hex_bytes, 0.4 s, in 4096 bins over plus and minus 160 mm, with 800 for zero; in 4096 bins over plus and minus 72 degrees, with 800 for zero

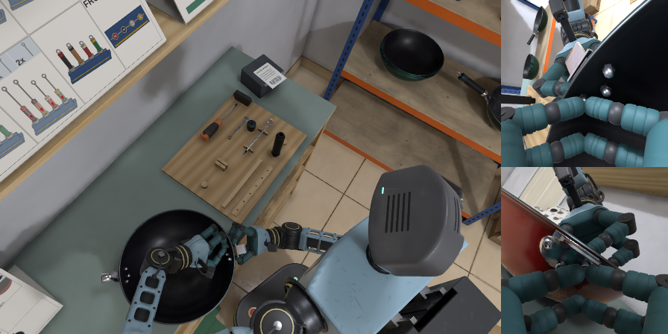R 17 1026 279, -93 -29 -23, -3 -57 82, 0, tips 19 -7 109, 19 8 109, -19 5 109, -19 -7 116. L 14 1019 283, 74 52 42, -21 78 -59, 0, tips 19 7 109, 19 -7 109, -19 -6 108, -19 6 108. Base. Camera 1090, 8 88 46, 100 -9 0

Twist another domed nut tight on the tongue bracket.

800800800800800800FFF80080080080080080080080080080080080084873C7E09897E2D24FF68007EA7E880081B7E28008217E48007E07E4800800800
